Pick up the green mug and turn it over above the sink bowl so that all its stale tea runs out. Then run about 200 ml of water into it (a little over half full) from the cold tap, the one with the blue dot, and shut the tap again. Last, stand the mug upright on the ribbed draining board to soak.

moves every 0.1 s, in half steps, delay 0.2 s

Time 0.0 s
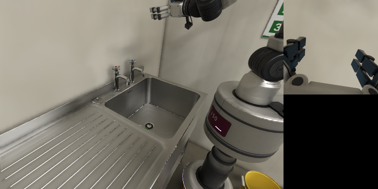C532 R523500454444507583423533445120e628452392

hold
R500506500
R500520500e500518500
R500538500e500536500
R500552500e500550500
R500552500e498550501
R500548500e500548500
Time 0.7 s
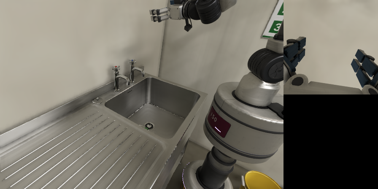C532 R523504454444507583423533445120e628455392

R500532500e504540499
hold
hold
hold
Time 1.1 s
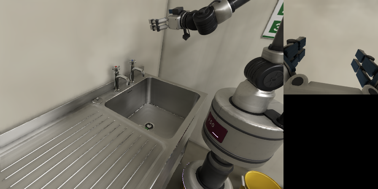C532 R523513454444507583423533445120e628464392

hold
hold
R498508501494504502482
R496516501486508505500
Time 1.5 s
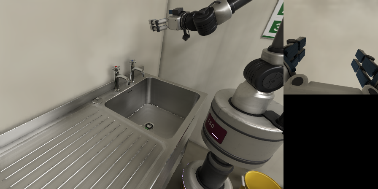C532 R523513454444507583423533445120e629465392

R493528500479514508500
R493536500474518512500
R493542500469522512500
R493544500468524514500
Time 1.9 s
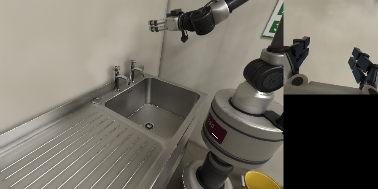C532 R523516454449513585419525447103e626465393

R490546500466526515500
R490546500466526515500
R490548500466524515500
R492548499466524515500
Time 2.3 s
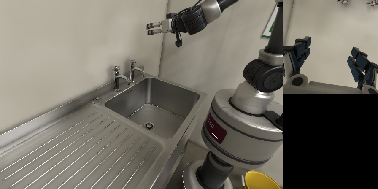C532 R521525454461527588410507458102e618466393

R492548499466524515500
R492550499466524515500
R492552499466524515500
R492552499466524515500
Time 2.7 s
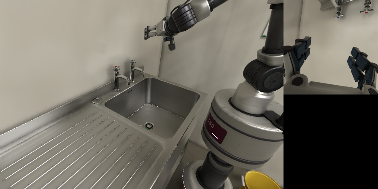C532 R520533454472543586404490473102e611467393

R492554496467524516500
R492554496467524516500
R492558496466524517500
R491560494466524517500
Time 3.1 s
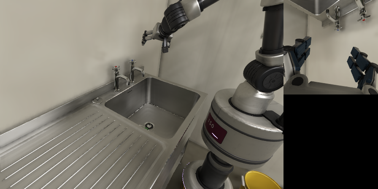C532 R518544453480558579403476493102e605469395

R491564494466524517500
R493566493467524516500
R493568490469524518500
R495572489469524518500
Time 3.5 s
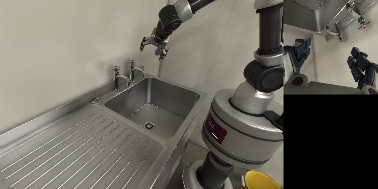C532 R516555452484572568407466514102e600471397

R495576489467524519500
R495580489469524518500
R495584486469524518500
R498588484469524518500
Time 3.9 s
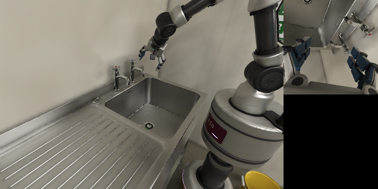C532 R515569450484583554416460536102e595473400

R499592481469524518500
R501598482469526518500
R502604479469526518500
R502608479470528520500
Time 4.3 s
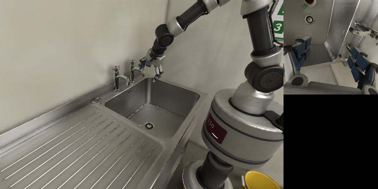C532 R515585447482590540428460557102e589477404

R504612475470528520500
R506616474471528518500
R506618474470528517500
R508622474472528516500
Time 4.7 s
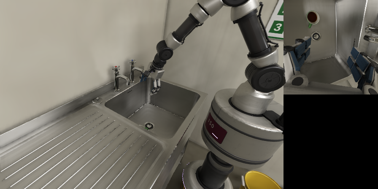C532 R515606443476594525445466576102e582483409

R507624475472530516500
R508628474473530517500
R504628475473532517500
R504626478475532516500
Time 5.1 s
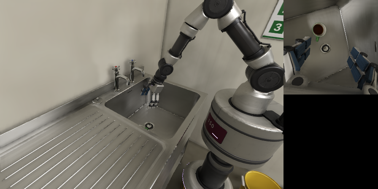C532 R516629439470595513465476590102e572493415

R499624481475532516500
R495624484475532516500
R489620488477532516500
R484610492482530516500
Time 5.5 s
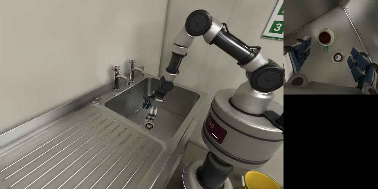C532 R516652435462593505487489599102e561511422

R483590497488522511500
R486564498
R490534500
R496514498500500503500
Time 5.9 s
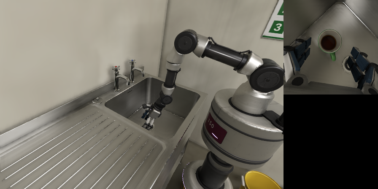C532 R513672434455589502505500600102e554532427

hold
R503500500500500500500
hold
hold
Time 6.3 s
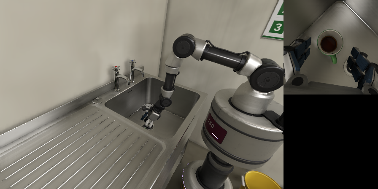C532 R513675433454589502506500600102e553536427

hold
R496514498
R492530496
R484554495
R473568497
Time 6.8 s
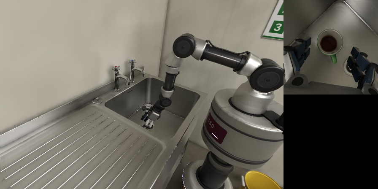C532 R512675433454589502505500600102e553537427

R467576499
R464572501
R470556500
R478540501
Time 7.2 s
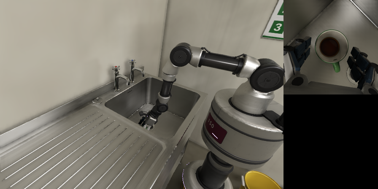C532 R508687433455589502505500600102e551549426

R490520500
R496508501
hold
R500500500500500500460
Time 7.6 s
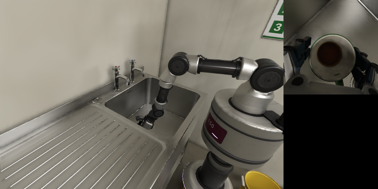C532 R504696433455589502505500600102e550558425

R500500500500500500460
R500500500500500500460
R500500500500500500460
R500500500500500500460
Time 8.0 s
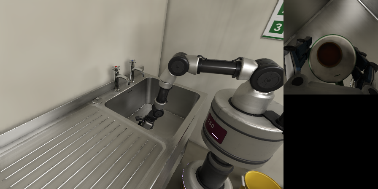C532 R504696433455589502505500600095e550558425

R500500500500500500460
R500500500500500500460
R500500500500500500490
R500500500500500500490
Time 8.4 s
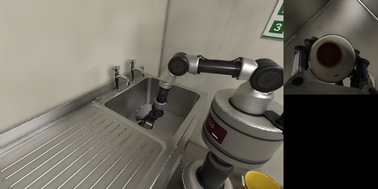C532 R504696433455589502505500600075e550558425

R500500500500500500490
hold
hold
hold
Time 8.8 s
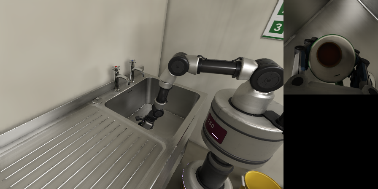C532 R504696433455589502505500600075e550558425

hold
R500484500500500497500
R501468502503498493500
R501456502505496484500
R505456504509494471500
R510458507513492463500
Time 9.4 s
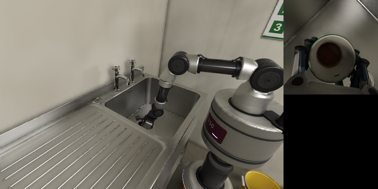C532 R504694433456590503505499600075e550556424

R514456512515490459500
R521456515517490458500
R523454518515490459500
R525454524515490459500
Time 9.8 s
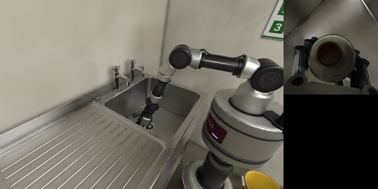C532 R506686434476597508499492600075e549547420

R530452525517490458500
R534450527517490458500
R536450529518490460500
R538448532518490460500
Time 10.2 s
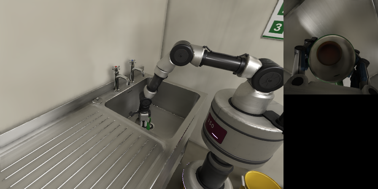C532 R511678438501599516489484598075e548542417

R541448532519488459500
R541446532519488459500
R544446533519488459500
R542444534521488460500
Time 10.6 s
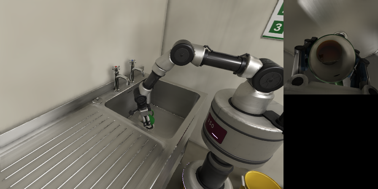C532 R518669444524593527478478595075e548541414

R545444534521488460500
R544442533521488460500
R544442533521488460500
R542440531521486460500
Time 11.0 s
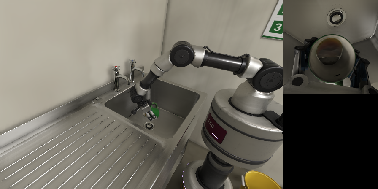C532 R526659450544580540464474590075e547542412

R542440531522488462500
R541440529522488462500
R541440529522488462500
R540440528521488460500
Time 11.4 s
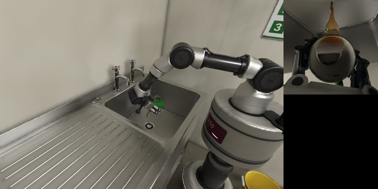C532 R534648456558561554451474583075e546544411

R540440528521488460500
R540440528521488460500
R540440528522490462500
R539440526522490462500
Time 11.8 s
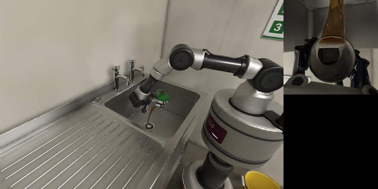C532 R541637461566538565438477575075e546545410

R539438526522490462500
R538438525521488460500
R538438525521490460500
R538440525519490461500
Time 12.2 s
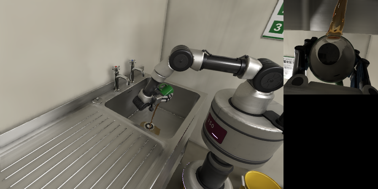C532 R549626466567512573428484568075e546546411

R535444524519492464500
R529454519514492472500
R521466512512494479500
R512482506506498488500
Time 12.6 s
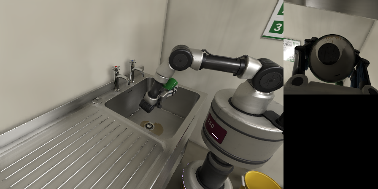C532 R556614471562488578421495562075e547547413

R504492502
hold
hold
hold
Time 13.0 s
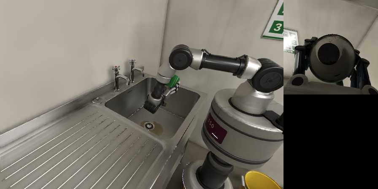C532 R558610473558478578420500560075e547547415

R500504503497500507500
R496508505496504515500
R493516510493508525500
R489520513492510533500
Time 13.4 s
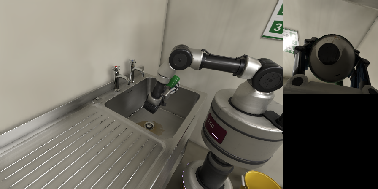C532 R558610473558478578420499560075e547547415

R489524515488510538500
R489526515488512541500
R487526517488514541500
R487528517488514541500
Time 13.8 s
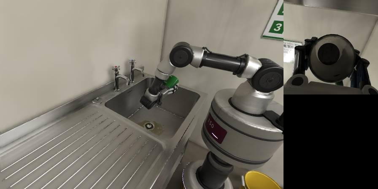C532 R557614475566494575425487565075e548543417

R486528515488514538500
R488528514488514538500
R485530513487516539500
R483530515487516539500
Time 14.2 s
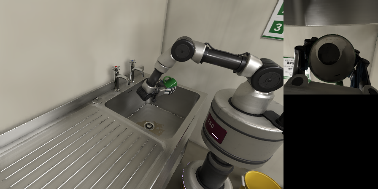C532 R554619478570518569436474572075e550538420

R483530515487516539500
R483532515488516538500
R483532515488518538500
R481534514488518538500
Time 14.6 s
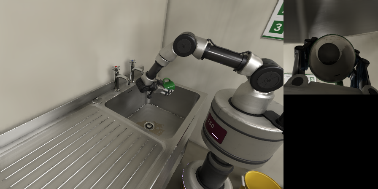C532 R552625481570541559452466581075e552533424

R481534514488518538500
R479536512488518538500
R479538512488520538500
R477540512488520538500
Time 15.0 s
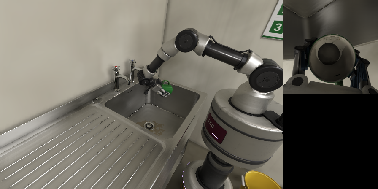C532 R548632483563561547471463588075e556530430

R475542513488520538500
R472542513488520538500
R471544514491520539500
R471548514491520539500
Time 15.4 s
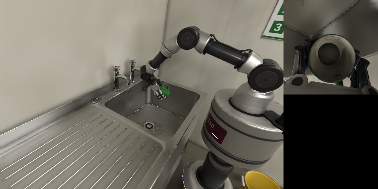C532 R544640486551579534492465593075e559529435

R469550515493520537500
R465552516493520537500
R459556518494520539500
R457558519494522539500
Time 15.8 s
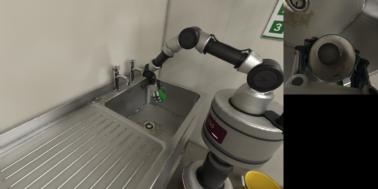C532 R539649488534591524512471595075e563530441

R454562521497522540500
R452564525498522538500
R447568526501520539500
R445568530504520539500
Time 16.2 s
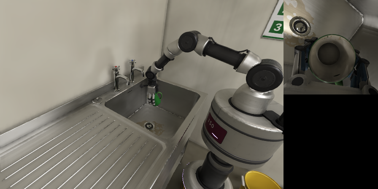C532 R531660492513598517532480593075e565536447

R444570531505520538500
R445572533507522537500
R446574532509522536500
R452572530510522537500
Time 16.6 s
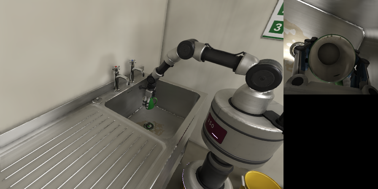C532 R520673498491598518548488587075e566548451

R462562523509520533500
R475552516508518524500
R484540509505514516500
R492536503503508510500
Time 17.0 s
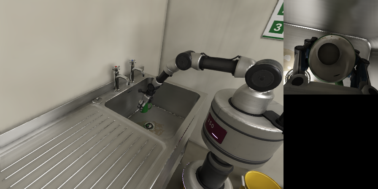C532 R512687504472592526562496578075e568564452

R497528500502504506500
R500522497
hold
R500504500
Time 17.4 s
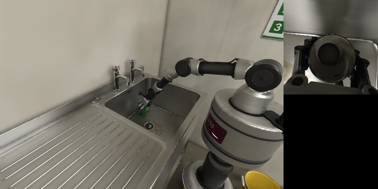C532 R510694505467589531568500574075e569572451

hold
hold
hold
R502500499500500500520
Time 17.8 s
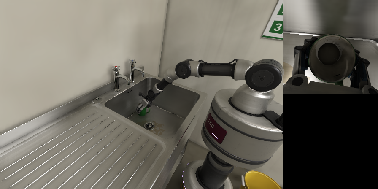C532 R509696505466589531568500574075e569574450

hold
hold
hold
hold
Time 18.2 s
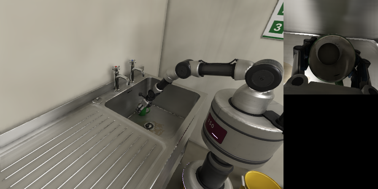C532 R510696505466589531568500574081e569574450

hold
R503492498
R510474490
R519446481
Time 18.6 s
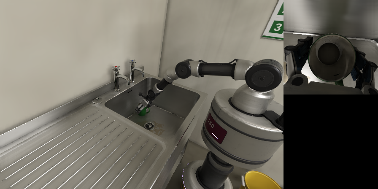C532 R510696505466589531568500574096e569574450

R530418473
R536398469499500498500
R538388467496500495500
R534384473495498494500
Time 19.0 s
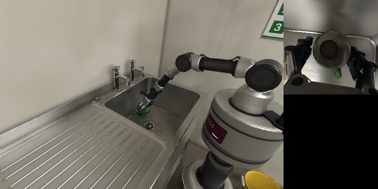C532 R513687502466589531568500574096e567561452

R531380478495496494500
R525376487498496494500
R519374491499496496500
R507374500502494496500
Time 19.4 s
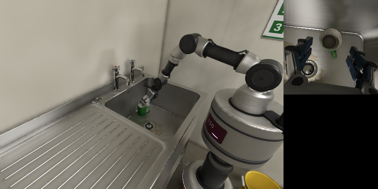C532 R519666496468590529567500574096e569536451

R498374504503494498500
R488374514504492499500
R477376519505494504500
R467380526506494505500
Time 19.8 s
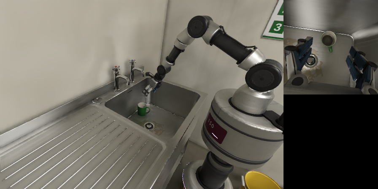C532 R521642496469590529564497577096e574515446

R458384531507494507500
R450386536507494507500
R444390538507494510500
R442392542507496512500
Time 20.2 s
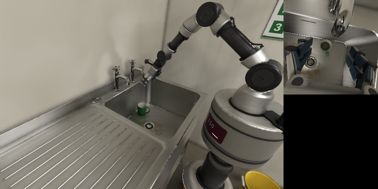C532 R516619500465588532561496579096e579502441

R440396544508496514500
R439398545507496517500
R437402543506498518500
R445416537506498518500
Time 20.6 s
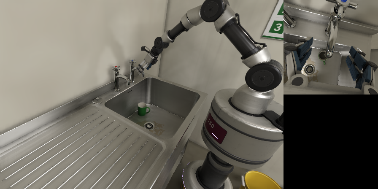C532 R506599507458584534559496581096e582498439

R458436528505498514500
R473462517
R487480509501500504500
hold
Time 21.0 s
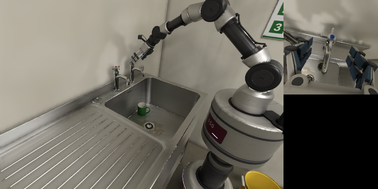C532 R496583514449578537558499582096e582498440

hold
R500502500501500502500
R500502500
hold
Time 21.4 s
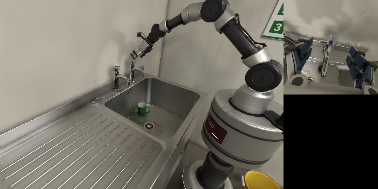C532 R494581516448577537558500582096e582498440

R498500501500500500494
R492510506501500502500
R484524512504498505500
R471542518504498505500
